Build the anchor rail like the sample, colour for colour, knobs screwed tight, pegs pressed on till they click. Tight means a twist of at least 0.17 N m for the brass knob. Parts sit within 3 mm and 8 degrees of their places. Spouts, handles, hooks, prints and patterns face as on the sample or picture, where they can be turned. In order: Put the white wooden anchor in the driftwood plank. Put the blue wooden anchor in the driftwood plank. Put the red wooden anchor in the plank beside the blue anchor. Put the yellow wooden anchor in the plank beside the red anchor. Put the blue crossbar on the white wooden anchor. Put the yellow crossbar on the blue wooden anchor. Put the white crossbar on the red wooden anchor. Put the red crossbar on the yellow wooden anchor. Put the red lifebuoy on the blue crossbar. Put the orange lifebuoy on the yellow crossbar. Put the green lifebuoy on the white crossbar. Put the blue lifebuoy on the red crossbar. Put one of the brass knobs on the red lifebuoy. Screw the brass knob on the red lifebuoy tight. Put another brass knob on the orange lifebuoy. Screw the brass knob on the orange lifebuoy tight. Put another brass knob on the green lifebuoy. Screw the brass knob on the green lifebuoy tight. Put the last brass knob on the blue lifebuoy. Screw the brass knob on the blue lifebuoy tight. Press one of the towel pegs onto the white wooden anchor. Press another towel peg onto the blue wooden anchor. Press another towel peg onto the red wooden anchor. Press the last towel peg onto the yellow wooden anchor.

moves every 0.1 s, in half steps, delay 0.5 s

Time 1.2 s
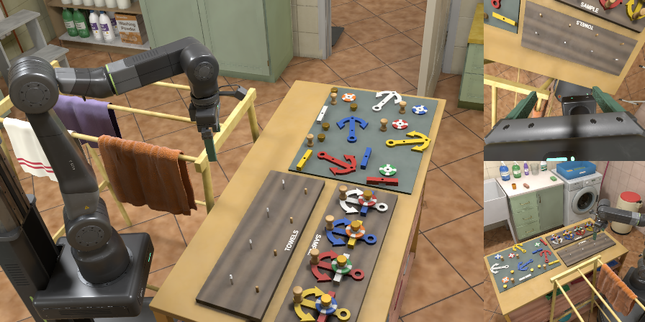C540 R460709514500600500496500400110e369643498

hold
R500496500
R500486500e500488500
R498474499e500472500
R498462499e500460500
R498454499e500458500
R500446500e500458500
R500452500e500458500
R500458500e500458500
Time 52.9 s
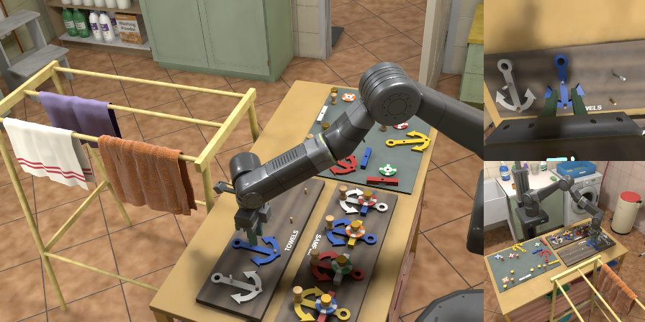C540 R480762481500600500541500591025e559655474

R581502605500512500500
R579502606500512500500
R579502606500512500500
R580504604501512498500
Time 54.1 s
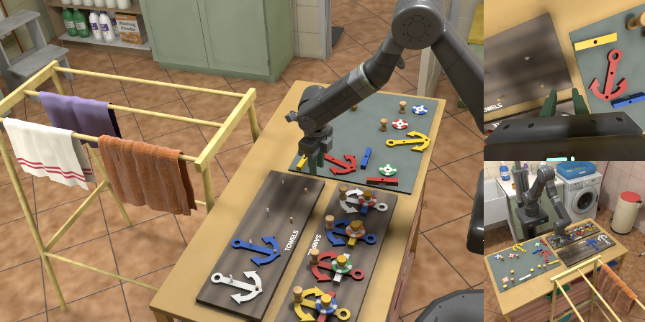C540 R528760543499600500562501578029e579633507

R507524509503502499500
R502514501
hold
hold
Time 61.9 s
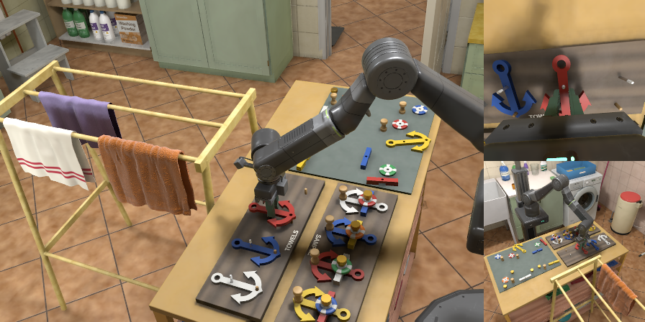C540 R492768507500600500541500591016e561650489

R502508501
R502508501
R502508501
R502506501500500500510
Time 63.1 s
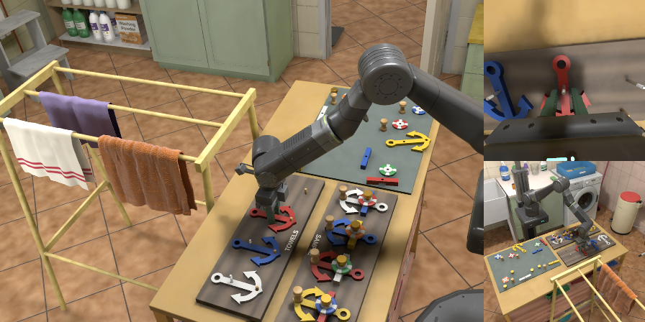C540 R492773507500600500541500591026e559653489

R504462501
R504440501
R509430506500500500504
R532436521500498500500
R558450538500494500500
R585468557500492500500
R602484568500490500500
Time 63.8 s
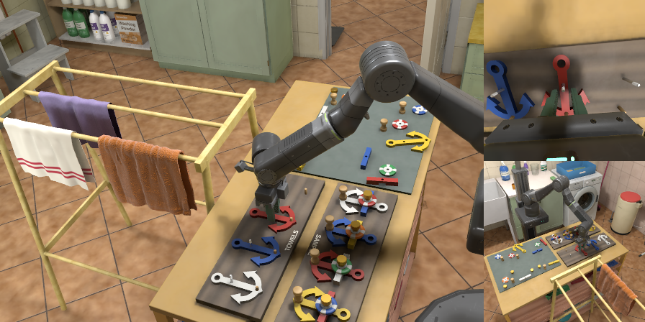C540 R492769507500600500541500591025e561650489

R610494575500488500500
R610498575500488500500
R611498573501490498500
R611498573501490498500
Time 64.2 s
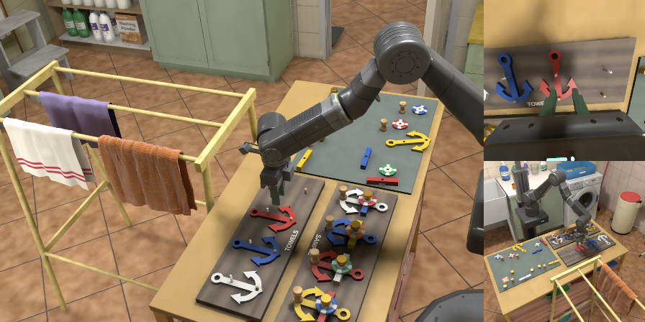C540 R499757512500600500539500592029e569640491

R611498573500488500500
R611500573500488500500
R611500573501488498500
R609498573501490498500
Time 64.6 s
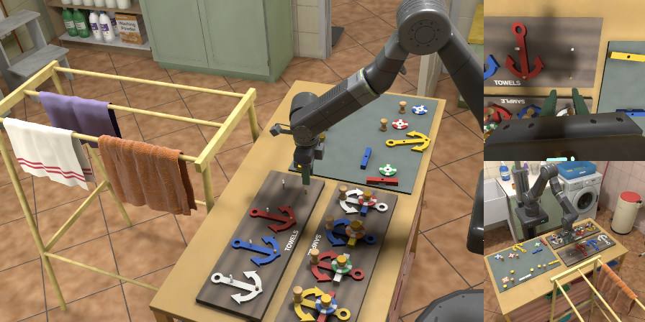C540 R521755527499600500531500595029e580630499

R608498575503490499500
R611500573503488499500
R611498573500488500500
R609498573500490500500
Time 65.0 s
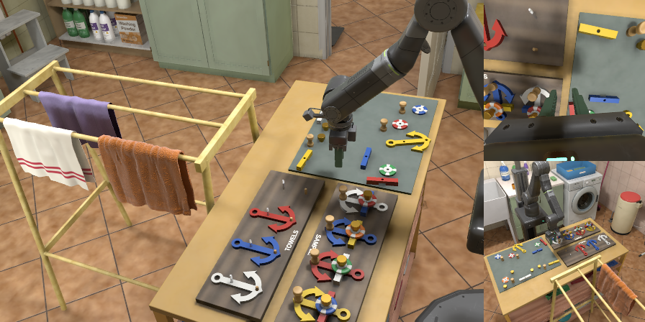C540 R545755542499600499523501597029e591623508

R609502573501490498500
R605510571501488498500
R594528562503490499500
R575544551503492499500
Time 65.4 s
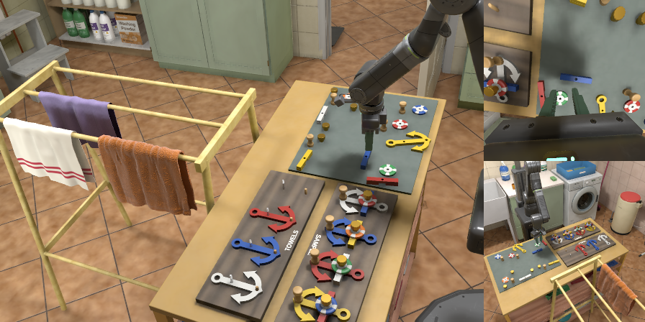C540 R569755558500600500514500599029e602620517

R544550530
R518548514
R504534501
R501516498
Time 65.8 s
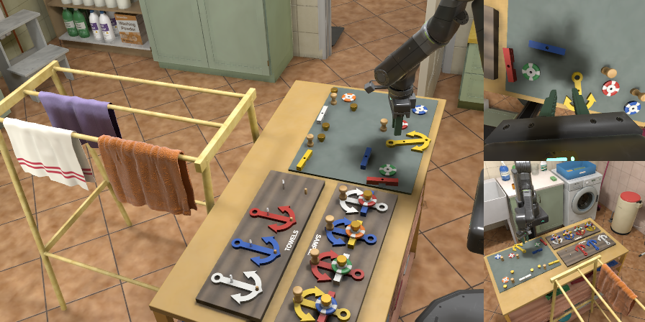C540 R593756573499600499506501600029e612619528

R501504498
hold
hold
hold
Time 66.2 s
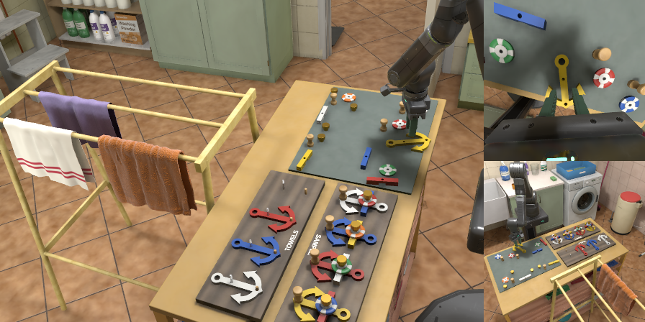C540 R604766580500600500502500600029e613625539

hold
hold
R498498495
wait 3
R501508496
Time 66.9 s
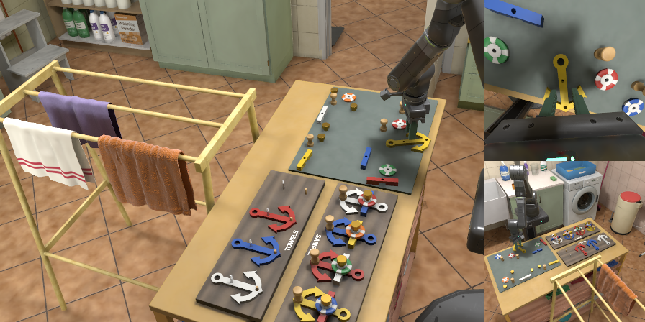C540 R604768581500600500503500600029e612626541

R501518496
R501524498
R501526498
R501524498
R501518498
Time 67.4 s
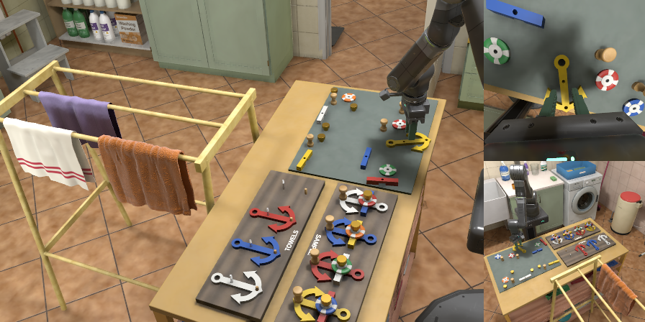C540 R603768580500600500503500600029e611626540

R501508498
hold
hold
R501500498500500500480
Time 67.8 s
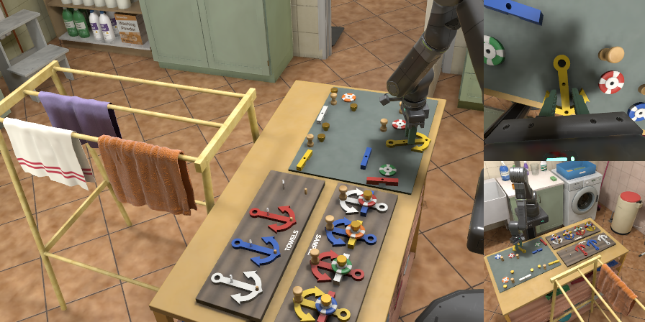C540 R603773580500600500503500600029e609629544

hold
hold
hold
R501498496
hold
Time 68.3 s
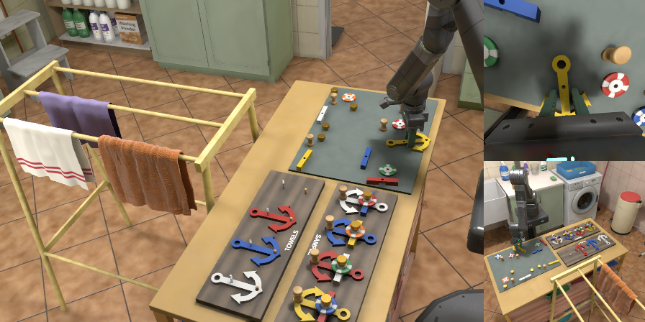C540 R603776580500600500503500600029e608631545

hold
hold
R503480499
R501460498
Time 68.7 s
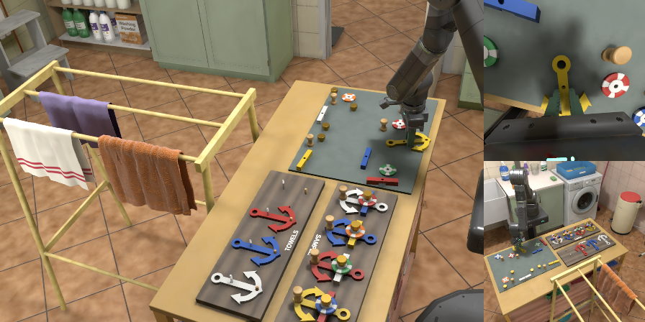C540 R603776580500600500503500600017e608631545

R501438498
R496426494
R475430486500502500500
R448446473500506500500
R415468458500510500500
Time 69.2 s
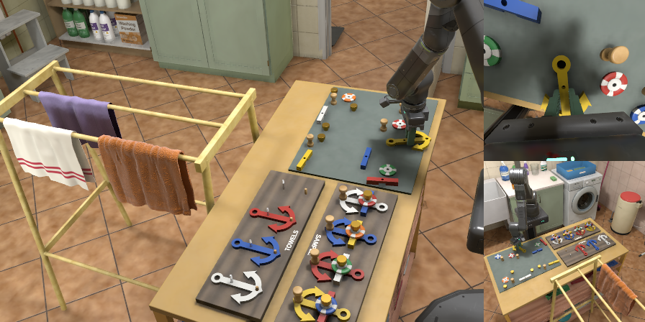C540 R603773580500600500503500600016e609630544

R392484447500512500500
R381492443500514500500
R380496440499514502500
R380500440499514502500
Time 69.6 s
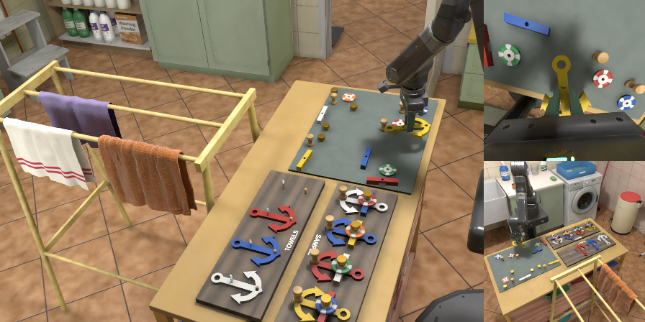C540 R600759578500600500504500600016e614622534

R380500440499514502500
R379500442499514502500
R379500442499514502500
R379500442499514502500
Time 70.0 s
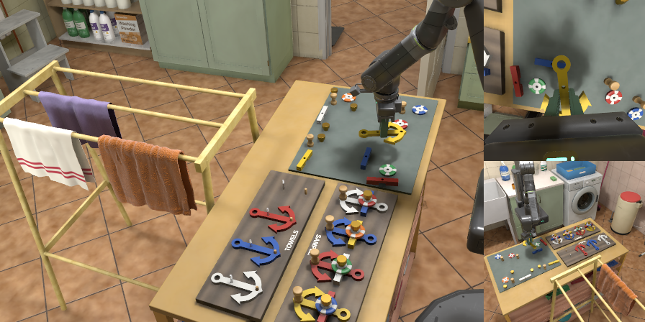C540 R576756568501600501513499599016e606620524

R381500441499514502500
R381500443499514502500
R381500443500514500500
R390506446500514500500
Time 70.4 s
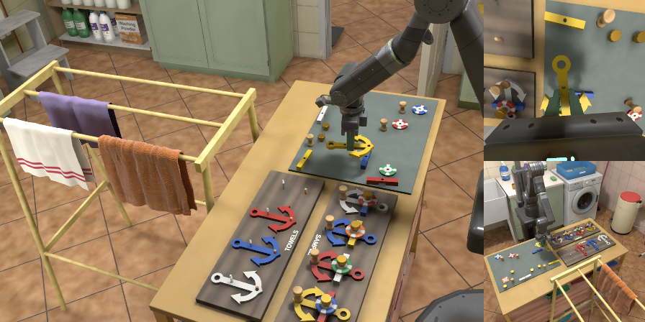C540 R550756556500600500524500597016e594624516

R405514452499512502500
R437524469
R467530485499504502500
R489524496
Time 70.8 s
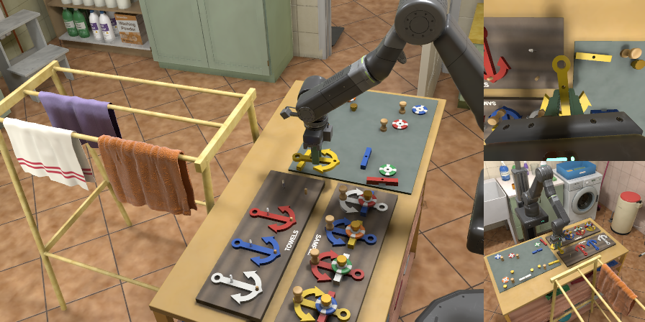C540 R523756544500600500534500594016e581631509

R498514499
R502504501
hold
hold
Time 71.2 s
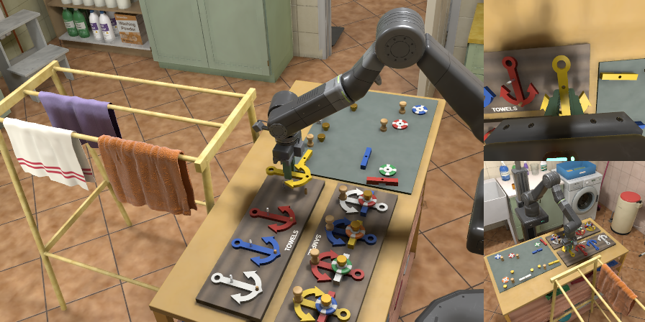C540 R505760535500600500540500591016e570641504

hold
hold
R504500501
hold
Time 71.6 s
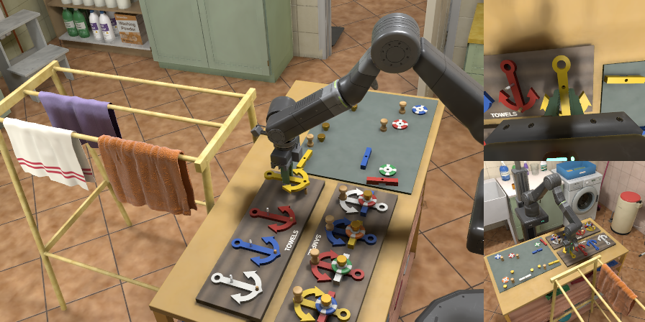C540 R504763535500600500541500591016e568644504

R504498501
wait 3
R502500501
R502502501
R503504499
R501506498
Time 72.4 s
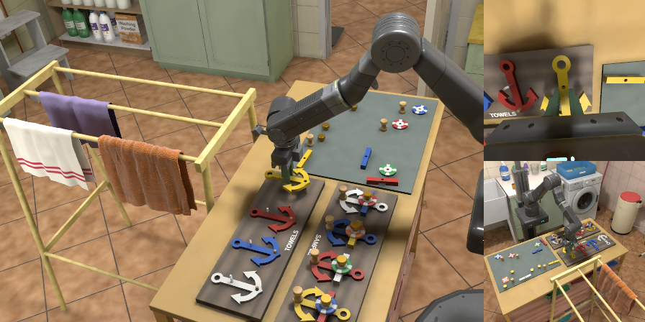C540 R505763535500600500541500591016e568644504

R503508499
R502510501
R502510501
R502508501
R502508501
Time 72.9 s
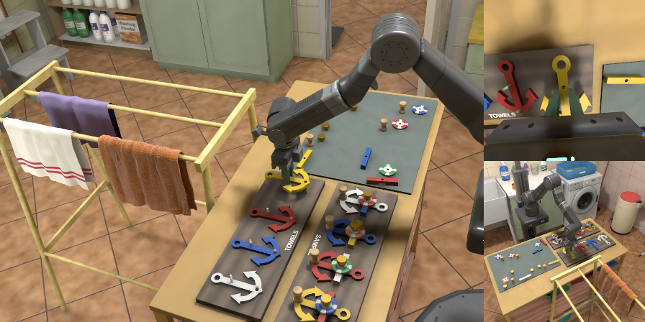C540 R505764535500600500541500591016e568644504

R503508499
R503508499
R503508499
R502508501
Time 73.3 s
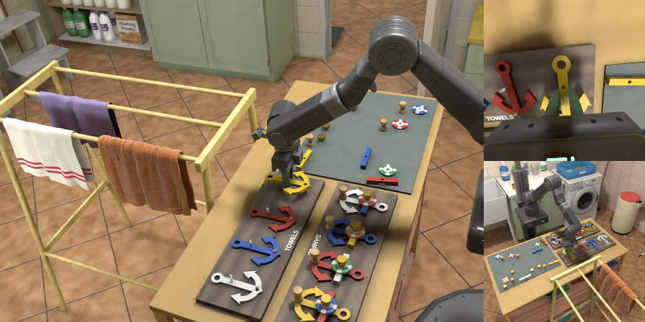C540 R505766535500600500541500591016e567645505

R502508501
R502508501
R503508499
R501508498
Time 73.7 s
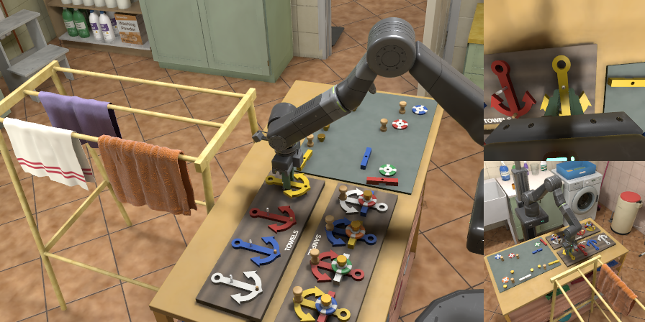C540 R505768535500600500541500591016e566646505

R500508500
R502508501
R502508501500500500510
R502504501500500500509
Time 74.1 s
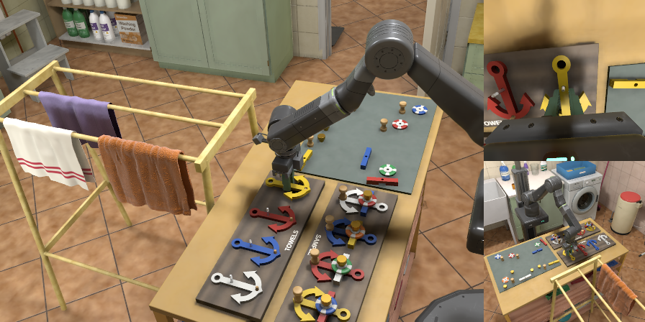C540 R505771535500600500541500591016e565648505

hold
R503500499
hold
hold
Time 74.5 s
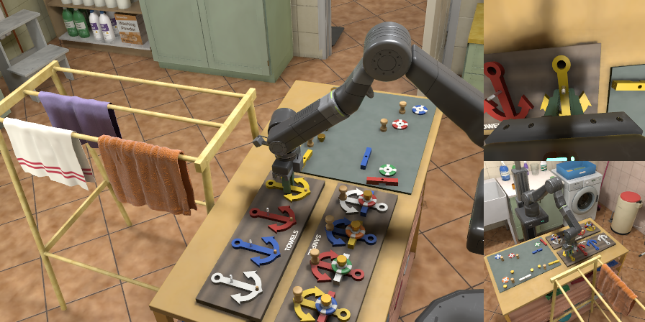C540 R505773535500600500541500591016e564649505

hold
hold
R502480501
R502460501
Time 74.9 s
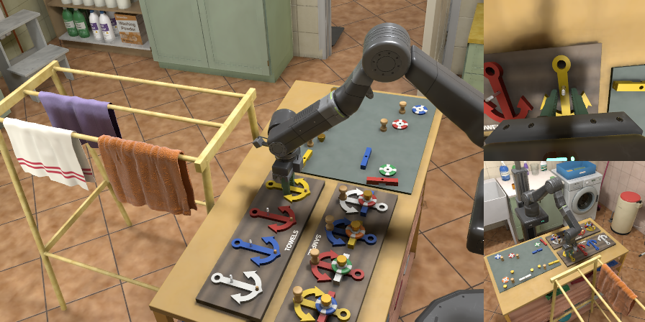C540 R505773535500600500541500591025e564649505

R504442501500498500500
R511438504500494500500
R535448516500474500500
R566464530500452500500
R596482546500432500500
R616492556500416500500
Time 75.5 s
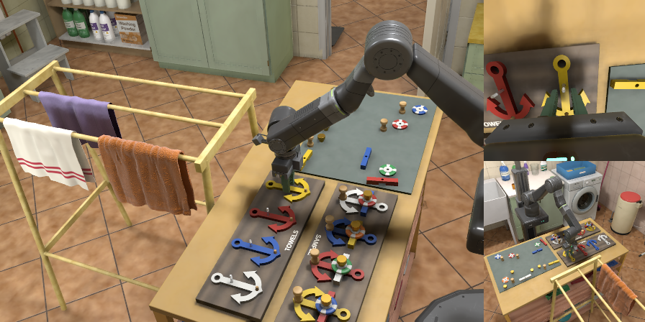C540 R505770535500600500541500591025e565647505

R622500561500410500500
R623502559500408500500
R623504559501408498500
R623504559501408498500
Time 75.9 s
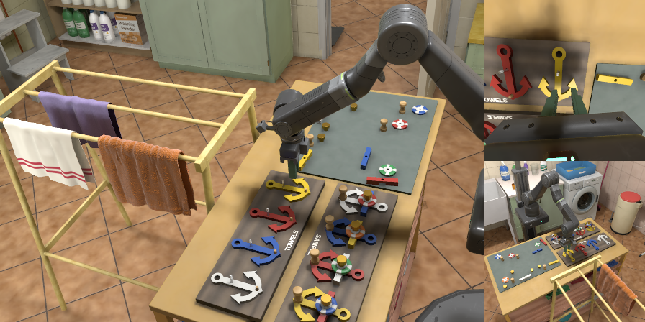C540 R512759539500600500523500597025e573638506

R614508555500414500500
R601516548500424500500
R569526531503446499500
R537532515503470499500
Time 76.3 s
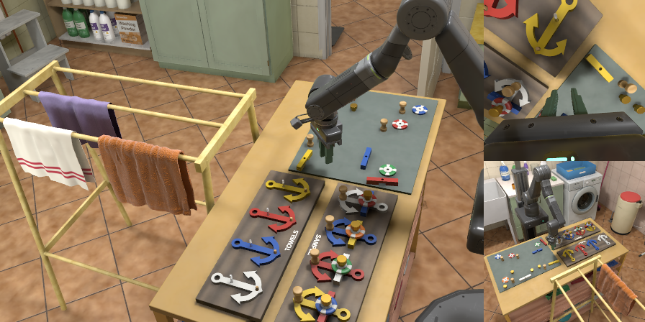C540 R537759551499600500460500592025e585629513

R514526503
R504514501500498500500
hold
hold
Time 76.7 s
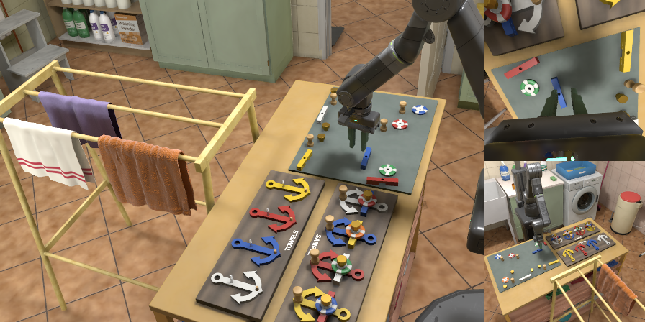C540 R562761562499600499414500551025e595626522

hold
hold
hold
R499498497
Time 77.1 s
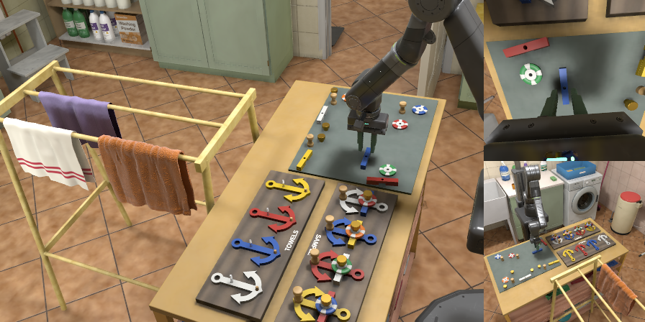C540 R567766564500600500408500538025e594628526

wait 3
R501508498
R501516498
R503524499
R503526499
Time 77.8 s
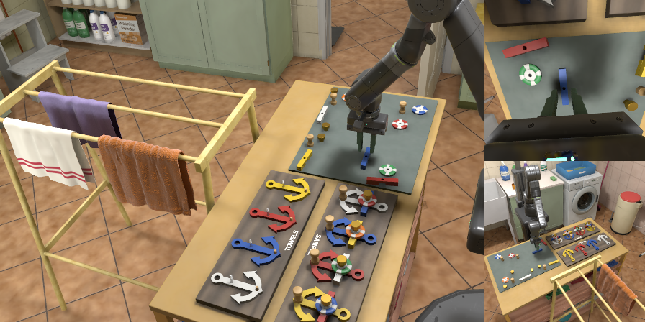C540 R566766564500600500408500539025e593628525

R503524497
R501516498
R501508498
R501502498
hold
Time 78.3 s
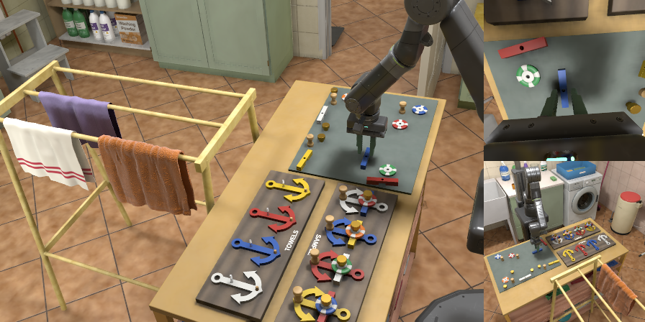C540 R566770564500600500408500539025e592630527

R503498499500500500484
hold
hold
hold
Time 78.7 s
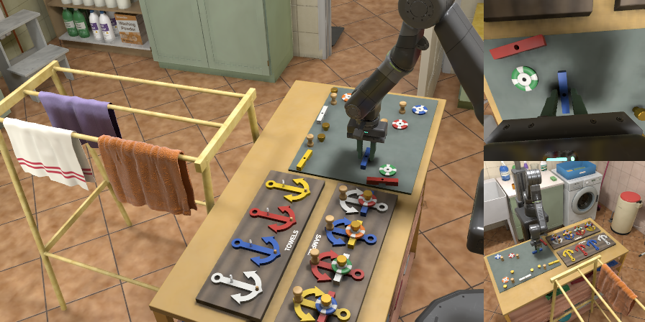C540 R566774564500600500408500539025e589633528

hold
hold
R501500498500500500494
R501500498500500500504
hold
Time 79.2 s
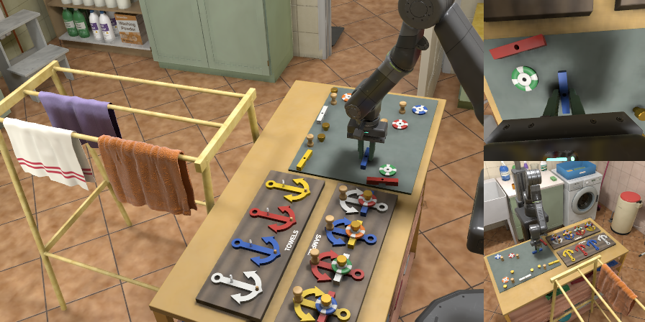C540 R566774564500600500408500539015e589633528

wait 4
R501482498
R501464498
R497436492
R486418482
R465420458
R444438435
R428462416
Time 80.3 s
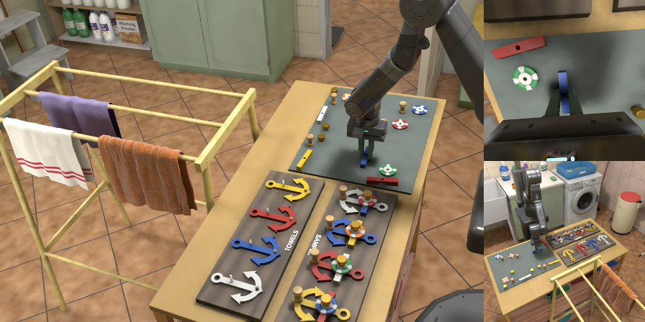C540 R566771564500600500408500539015e590632528

R419482406
R414496402
R414500402
R416500403499502502500
